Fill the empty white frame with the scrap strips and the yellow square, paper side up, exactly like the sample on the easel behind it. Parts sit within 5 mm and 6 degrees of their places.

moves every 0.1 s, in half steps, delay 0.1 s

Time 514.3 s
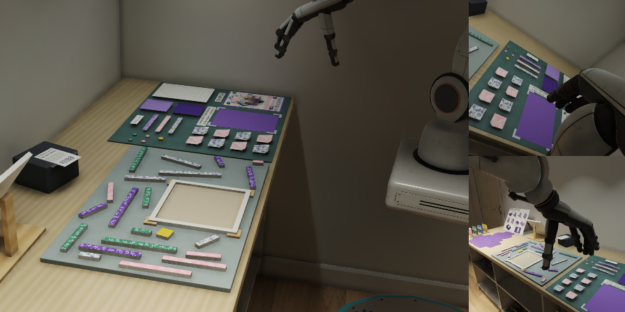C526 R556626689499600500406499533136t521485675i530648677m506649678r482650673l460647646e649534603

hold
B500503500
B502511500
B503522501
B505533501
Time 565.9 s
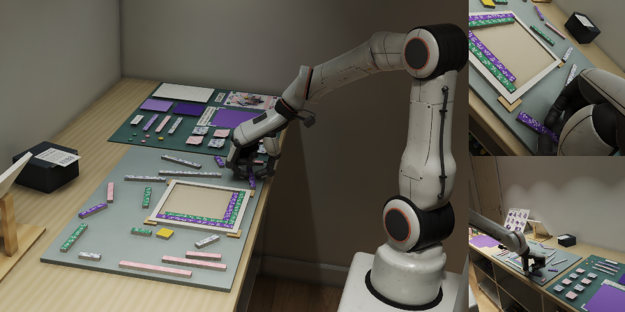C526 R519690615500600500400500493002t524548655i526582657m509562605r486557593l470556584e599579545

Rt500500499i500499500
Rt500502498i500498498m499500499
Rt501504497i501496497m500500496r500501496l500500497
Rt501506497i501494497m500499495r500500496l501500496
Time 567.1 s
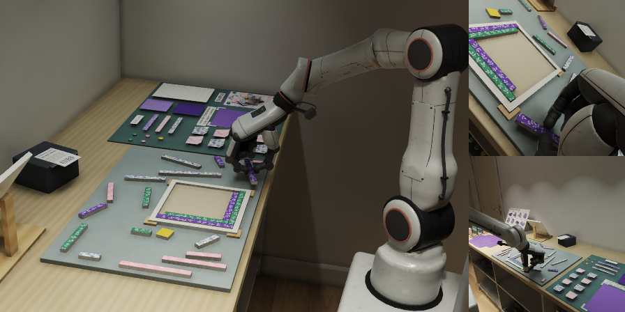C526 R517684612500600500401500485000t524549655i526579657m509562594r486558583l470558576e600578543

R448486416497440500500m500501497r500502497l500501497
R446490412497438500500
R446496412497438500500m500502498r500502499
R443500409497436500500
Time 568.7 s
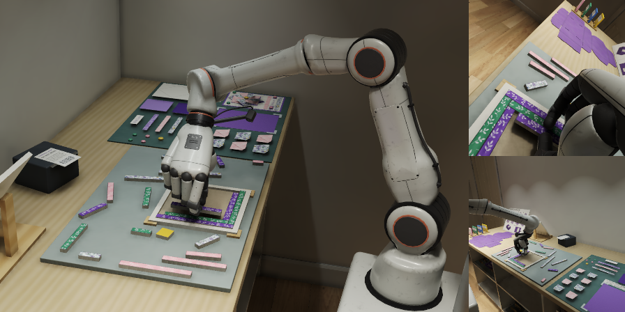C526 R486685564500600500479500402001t524549655i526579657m509564589r486560580l469559572e574585552

R506508500
R503508500
R501508499
R503504494
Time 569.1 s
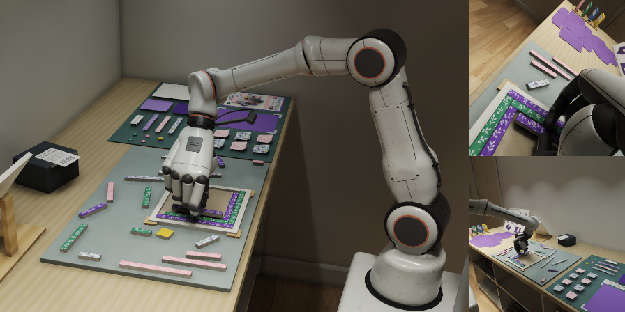C526 R487687564500600500479500402001t524549655i526579657m509564589r486560580l469559572e574585552

R504502490
R503500491
R503498494
R504498496
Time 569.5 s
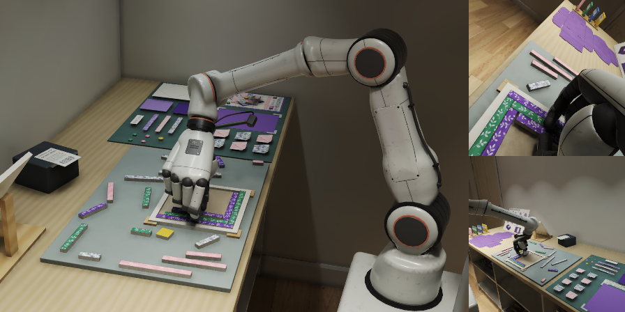C526 R487688562500600500479500402001t524549655i526579657m509564589r486560580l469559572e574585552

hold
hold
hold
R501500501t501503499i501497499
Rt501500500i500499500
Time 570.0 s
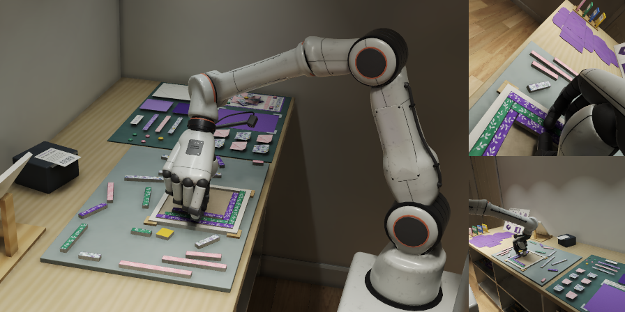C526 R487688562500600500479500402001t524549655i526579657m509564589r486560580l469559572e574585551

Rt500499500i500501500
R501498499t500498500i500502500
R501492499t500497500i500503500
R503486500t500497500i499504500
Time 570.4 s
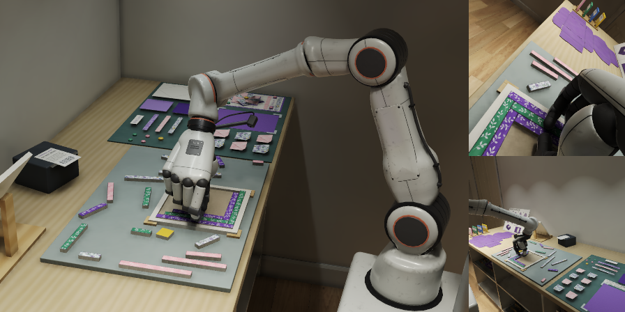C526 R487688562500600500479500402002t525548655i526580657m509564589r486560580l469559572e574585551

R501482501t500492500i499510500m500498507r500500504l501498505
R499480499t500494500i499509500m500497510r500498505
R486476492500510500500t500497500m500497511r500497510l501498508
R469474486500524500500i499502500m500500509
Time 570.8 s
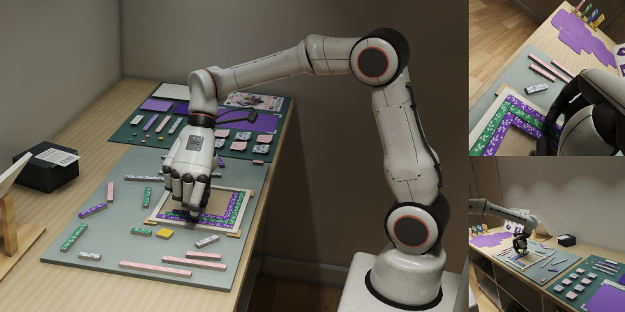C526 R487685561500600500479500402013t525542655i525589657m509562595r486560583l469557576e575585551

R443476476500540500500r500500505l500500504
R424484469501554501500m499501504r500500503l500500502
R412490462501562501500r500500503l500500502
R409492459501566504500l501500502
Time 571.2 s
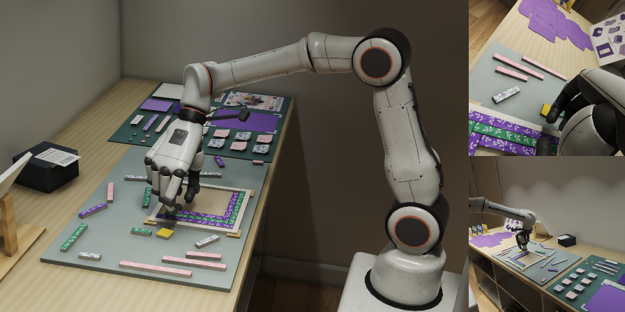C526 R476680557501600500453501412014t524542655i524591657m509562604r486558591l469556582e576584549

R410496461501564504500m500500501l501500502
R416500463502560507500r500500501l501499501
R423504467502556507500
R429506467503552506500
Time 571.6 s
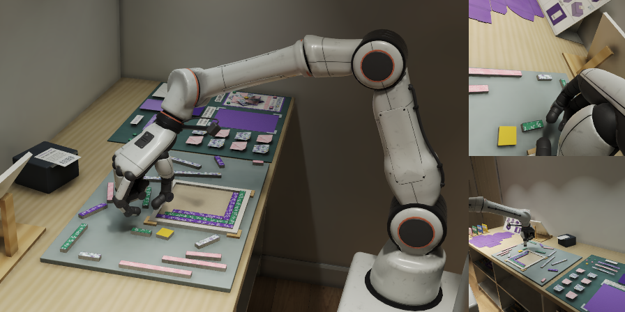C526 R456680548503600500418502443013t524542655i524592657m509561605r486558593l470556584e574584545

R433506472503548506500
R437506473503544506500
R443506476501540504500
R443508476501540504500
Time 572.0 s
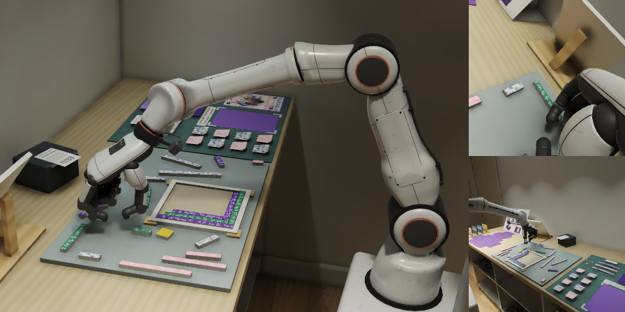C526 R441682542502600500403502477013t524542655i524592657m509561605r486557594l470555584e569586541

R443510476501540504500
R443512476503540506500
R449514478504536504500
R457516481503530503500
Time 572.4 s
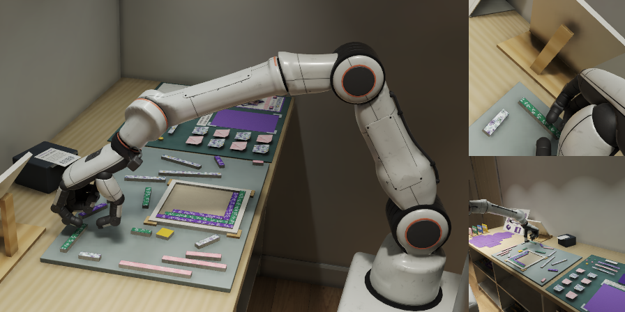C526 R429684537501600499400501506013t524542655i524592657m509561605r486557594l470555584e561590537

R472514489501522504500
R489508497
R497500500501502501500
hold
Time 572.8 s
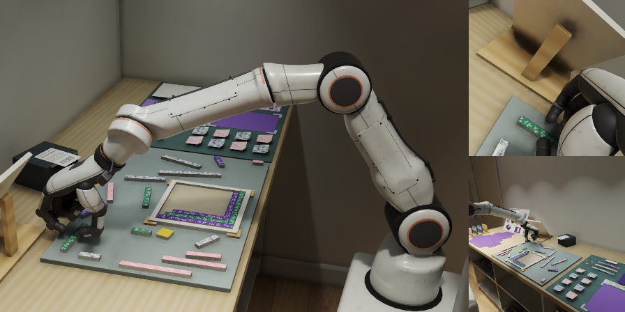C526 R422687534500600500403500522013t524542655i524592657m509561605r486557594l470555584e555594534

hold
hold
hold
R504496501
hold
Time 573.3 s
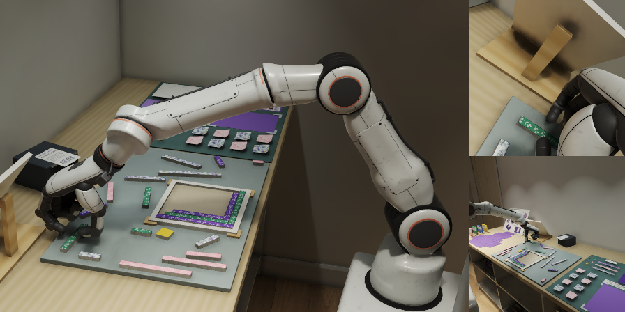C526 R422687534500600500402500522013t524542655i524592657m509561605r486557594l470555584e555594534

hold
R503498503
hold
R501498501t500501500i500498500
R500500500t500505500i501494500
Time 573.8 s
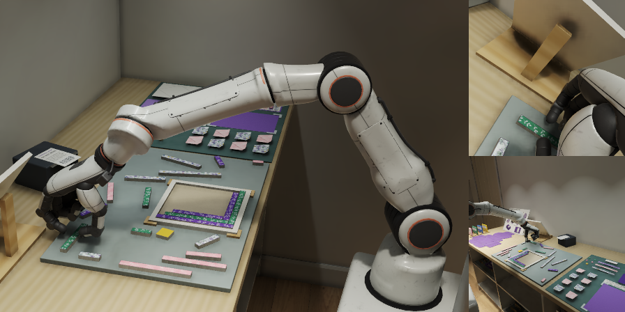C526 R422687534500600500403500522013t524542655i524592657m509561605r486557594l470555584e555593534

R501504499
R503508500i501494500
R503508500t500502500i501494500
R501506501t500502500i501494500
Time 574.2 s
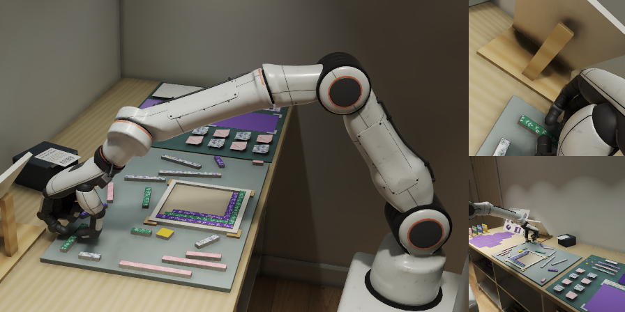C526 R422688534500600500402500522006t525546655i525586657m509561605r486557594l470555584e554594534

Rt500503500i501494500
R503500503t500504500i500494500
Rt500504500i500494500
R503498503t500500499i500499499
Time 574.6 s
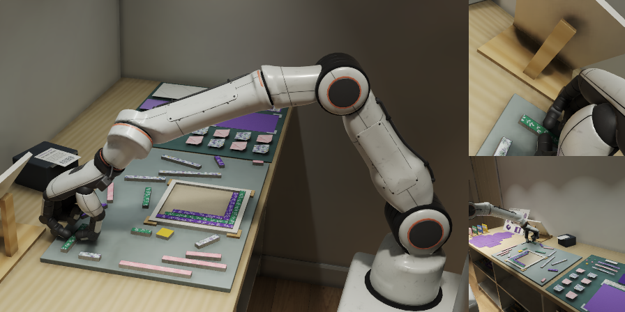C526 R422690534500600500402500522000t525549655i526579658m509561605r486557594l470555584e554594534

R503500503t500502498i500497497m500500499r500500499
Rt501505497i501495496m500500496r500500496l500501497
Rt501506497i501494497m500499495l501501496
Rm500500495r500500496
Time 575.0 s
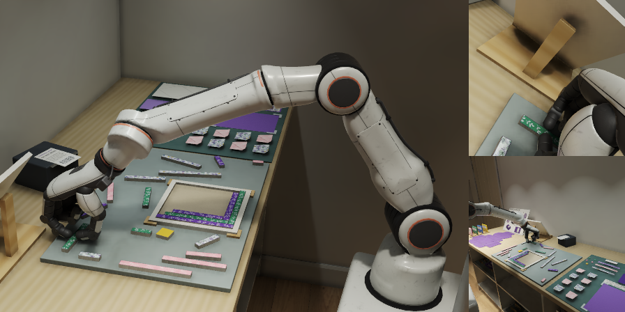C526 R422690534500600500403500522000t524549655i526579657m509561604r486557592l470556583e554594534

R503496500t501507497i501493497m500500495r500500496l501501496
R503492500m500500495r500500496
R501486501m500500496r500501496l500501497
R503478503m500500496r500501496l500501497
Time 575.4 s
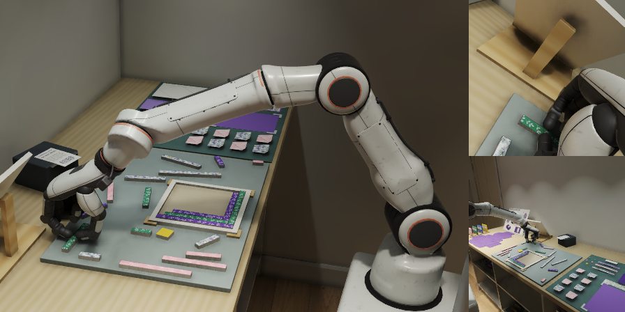C526 R422689534500600500403500522000t525549655i526578657m509561597r486557587l470557578e554594534

R516472510m500500496r499501496l500501497
R533470518m500500496r499501496l500501497
R563472533
R591476546m500502498r500502498l500501498
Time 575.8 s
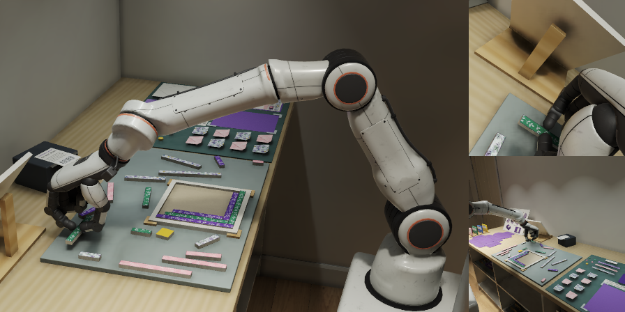C526 R425684536500600500402500522000t525549655i526578657m509561592r486558582l469558574e558591535

R607480556
R611486557
R614492560t500507497m500501499r499502498
R617494563
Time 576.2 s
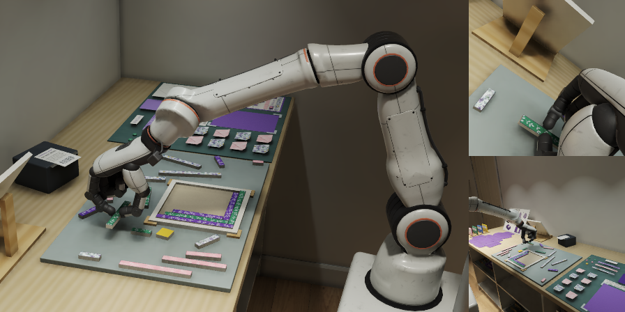C526 R446680547499600500403499522001t525549655i526578657m509563590r486560580l469559573e578582537

R619498561
R614502557499498496500
R616506559
R613508559
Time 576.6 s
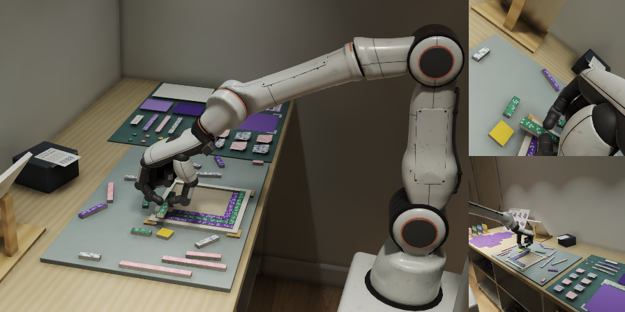C526 R471680560498600500402499522001t524549655i526578657m509564589r485561579l469560572e600578537

R607512556
R591514549
R573516540
R549516527
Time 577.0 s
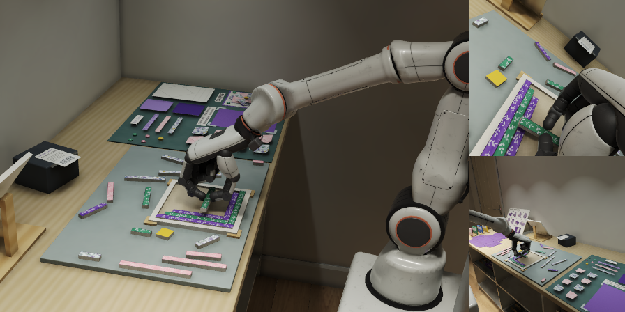C526 R494682572498600500402499522001t524549655i526578657m509564589r485561579l469560572e615579531

R526512514
hold
R501500501
hold
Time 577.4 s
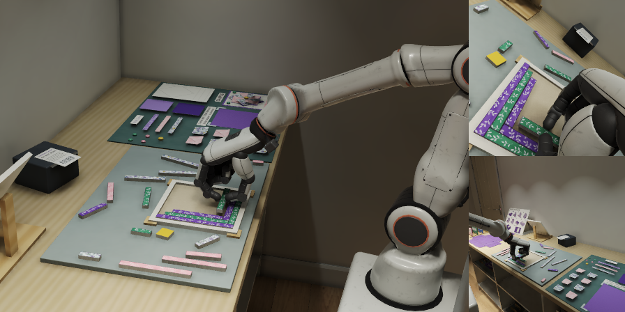C526 R500685575499600500402499522001t524549655i526578657m509564589r485561579l469560572e618579529

hold
hold
hold
R499500501
hold
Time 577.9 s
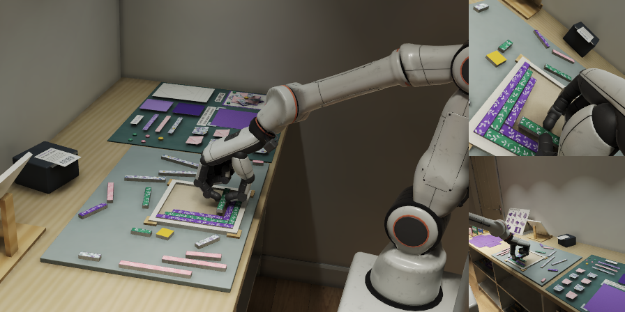C526 R500685575500600500402500522001t524549655i526578657m509564589r485561579l469560572e617579529

hold
hold
R500504500
R499510499500502500500
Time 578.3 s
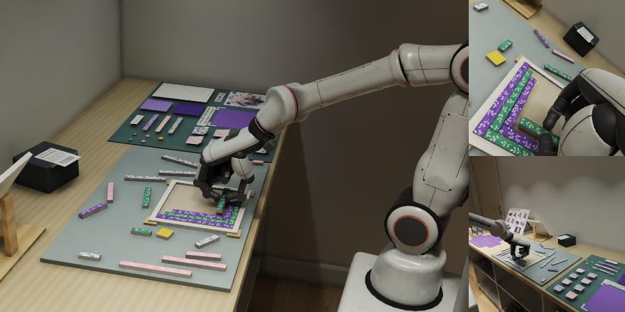C526 R500685575500600500402500522001t524549655i526578657m509564589r485561579l469560572e617579529

R499512499
R501510499
R506506497
R510502496
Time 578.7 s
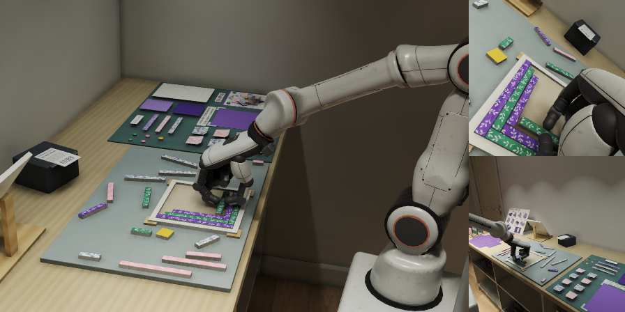C526 R500687575500600500403500523001t524549655i526578657m509564589r485561579l469560572e616579530

R507500496
R506500497
R503500497
hold
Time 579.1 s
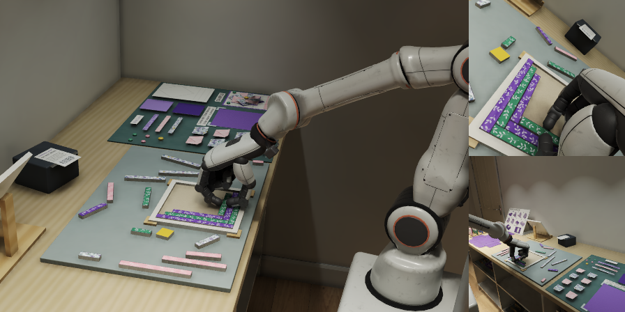C526 R501688574500600500403500523001t524549655i526578657m509564589r485561579l469560572e617579529

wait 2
Rt501504498i501497498
Rt499500500i500499500
Rt500499500i500501500
R501498501t500498500i500502500
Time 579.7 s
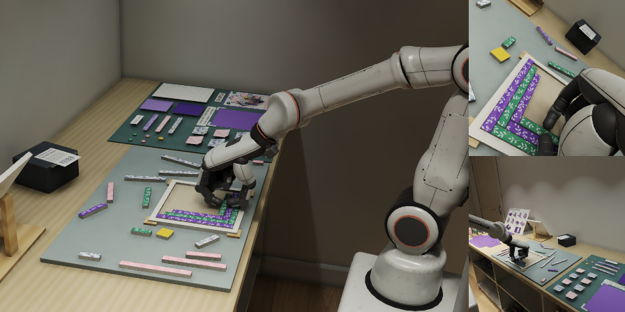C526 R501688574500600500403500523001t524549655i526579657m509564589r485561579l469560572e618579529

R501492501t500497500i499503500
R500486500t500496500i499507500m500498506r500499502l500500503
R500482500t500499500m500497510r500497509l501497507
R497480500t501501500i500504499m500497511r500498506l501498505
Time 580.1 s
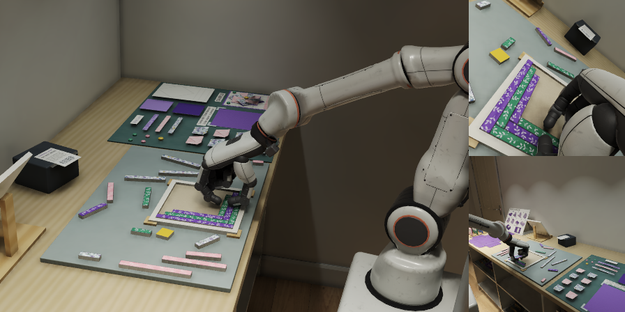C526 R501686574500600500403500523006t523546655i525582657m509563590r485561580l469560573e618579529

R480474503500498500500t501502500m500500508r500498509l501497507
R456472508500494500500m500502505r500499507l500500504
R422480514500486500500m500501503r500499506l500500502
R396492519500482500500m500500503l501500502
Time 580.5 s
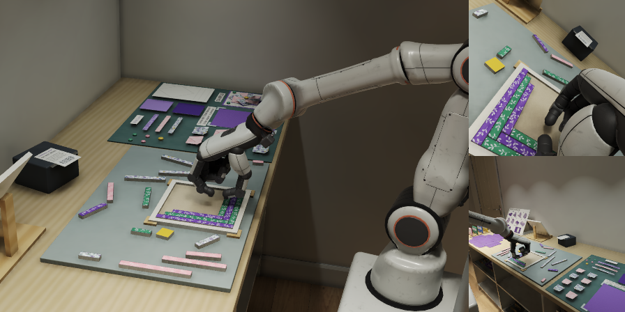C526 R497681575500600500402500521006t524547655i525586657m509561602r486558591l469556581e616579530

R379502522499480501500r500500501l501499503
R379510522500480503500
R384518519500480503500
R403522515499484504500
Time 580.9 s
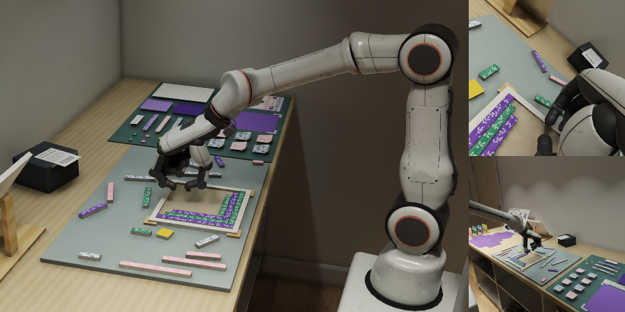C526 R475681578501600500400501508006t524547655i525586657m509561605r486557593l469556584e592579542

R431524511499488504500
R455522509500492506500
R479514505
hold
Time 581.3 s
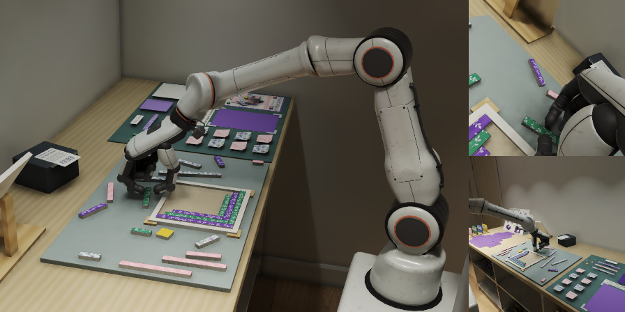C526 R455687582502600500400502496006t524547655i525586657m509561605r486557593l469556585e575584549

hold
hold
hold
hold
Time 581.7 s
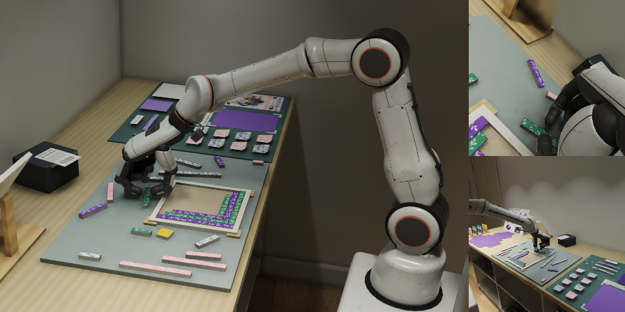C526 R454687582500600500400500496006t524547655i525586657m509561605r486557593l469556585e575584549

R503498500
R504496499
hold
hold
hold
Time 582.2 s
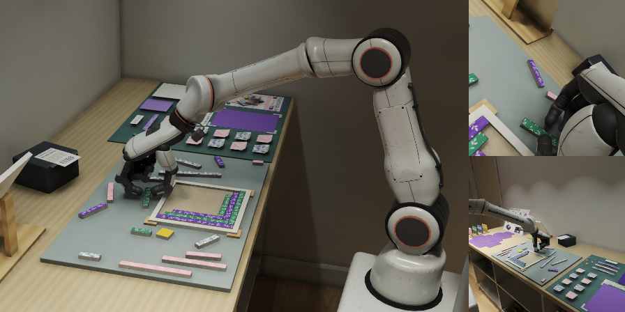C526 R455687582500600500400500496006t524547655i525586657m509561605r486557593l469556585e576584549

R500502500
R499506501
R500510500500502500500
R501510499
R501506499500500500500
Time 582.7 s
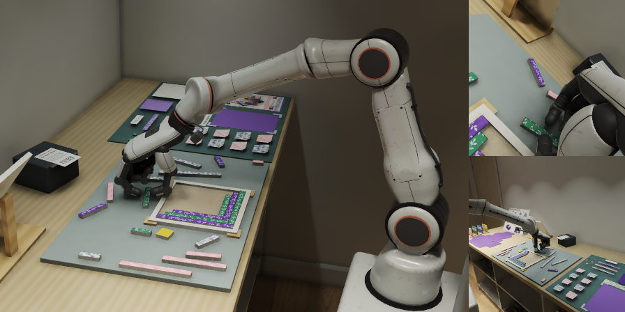C526 R454689582500600500400500496006t524547655i525586657m509561605r486557593l469556585e575584549

hold
R496498501
R492498500
hold
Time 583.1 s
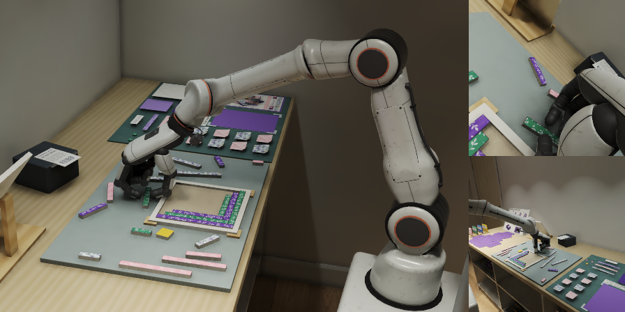C526 R454690582500600500400500496006t524547655i525586657m509561605r486557593l469556585e574585550

hold
hold
R501498499t500505500i500495500
hold
Ri500495500
